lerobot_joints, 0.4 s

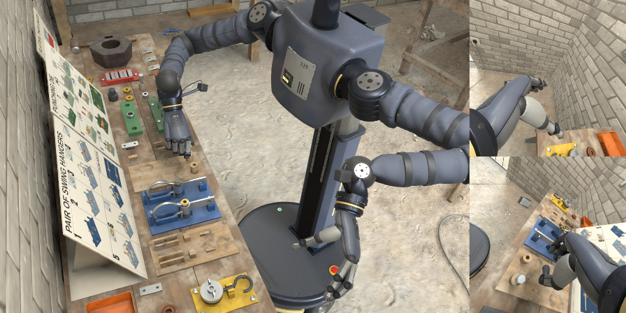R joints 46 50 -55 118 77 -66 -20, 436 -115 88, 0 0 -100, 26 97 0, 16, tips 17 25 107, 17 68 107, 6 44 74, -10 40 66, -21 39 60. L joints 70 105 -76 136 35 -68 156, 447 483 247, 78 -13 -61, -5 -99 15, 96, tips 15 12 123, 21 -106 124, 4 -106 125, -13 -107 122, -28 -104 102. Torso joints 739. Base. Camera 864 797 1025, -41 -60 -69, -84 54 3
{"right_j1.pos": 46.0, "right_j2.pos": 49.6, "right_j3.pos": -55.1, "right_j4.pos": 117.6, "right_j5.pos": 76.9, "right_j6.pos": -65.9, "right_j7.pos": -19.6, "right_grip.pos": 16, "right_thumb_x.pos": 16.5, "right_thumb_y.pos": 25.5, "right_thumb_z.pos": 106.7, "right_index_x.pos": 17.1, "right_index_y.pos": 68.3, "right_index_z.pos": 107.4, "right_middle_x.pos": 6.5, "right_middle_y.pos": 43.7, "right_middle_z.pos": 73.8, "right_ring_x.pos": -9.8, "right_ring_y.pos": 40.1, "right_ring_z.pos": 66.1, "right_little_x.pos": -21.3, "right_little_y.pos": 39.1, "right_little_z.pos": 59.6, "left_j1.pos": 69.9, "left_j2.pos": 105.0, "left_j3.pos": -75.6, "left_j4.pos": 136.1, "left_j5.pos": 35.1, "left_j6.pos": -68.4, "left_j7.pos": 156.1, "left_grip.pos": 100, "left_thumb_x.pos": 15.0, "left_thumb_y.pos": 12.0, "left_thumb_z.pos": 123.1, "left_index_x.pos": 21.1, "left_index_y.pos": -105.7, "left_index_z.pos": 124.2, "left_middle_x.pos": 4.0, "left_middle_y.pos": -106.2, "left_middle_z.pos": 125.3, "left_ring_x.pos": -12.6, "left_ring_y.pos": -106.9, "left_ring_z.pos": 121.5, "left_little_x.pos": -28.2, "left_little_y.pos": -104.4, "left_little_z.pos": 102.2, "t1.pos": 739.2, "forward.pos": 0.0, "left.pos": 0.0, "turn_left.pos": 0.0}

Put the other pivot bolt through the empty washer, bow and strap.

{"right_j1.pos": 40.3, "right_j2.pos": 58.1, "right_j3.pos": -53.7, "right_j4.pos": 122.1, "right_j5.pos": 80.0, "right_j6.pos": -61.5, "right_j7.pos": -25.3, "right_grip.pos": 17, "right_thumb_x.pos": 16.8, "right_thumb_y.pos": 24.7, "right_thumb_z.pos": 106.4, "right_index_x.pos": 17.0, "right_index_y.pos": 68.3, "right_index_z.pos": 107.4, "right_middle_x.pos": 6.5, "right_middle_y.pos": 43.0, "right_middle_z.pos": 73.6, "right_ring_x.pos": -9.8, "right_ring_y.pos": 40.0, "right_ring_z.pos": 65.3, "right_little_x.pos": -20.9, "right_little_y.pos": 38.8, "right_little_z.pos": 59.8, "left_j1.pos": 69.9, "left_j2.pos": 105.0, "left_j3.pos": -75.6, "left_j4.pos": 136.1, "left_j5.pos": 35.1, "left_j6.pos": -68.4, "left_j7.pos": 156.2, "left_grip.pos": 100, "left_thumb_x.pos": 15.0, "left_thumb_y.pos": 12.0, "left_thumb_z.pos": 123.1, "left_index_x.pos": 21.1, "left_index_y.pos": -105.7, "left_index_z.pos": 124.2, "left_middle_x.pos": 4.0, "left_middle_y.pos": -106.2, "left_middle_z.pos": 125.3, "left_ring_x.pos": -12.6, "left_ring_y.pos": -106.9, "left_ring_z.pos": 121.5, "left_little_x.pos": -28.2, "left_little_y.pos": -104.4, "left_little_z.pos": 102.2, "t1.pos": 739.2, "forward.pos": 0.2, "left.pos": 0.0, "turn_left.pos": 0.0}
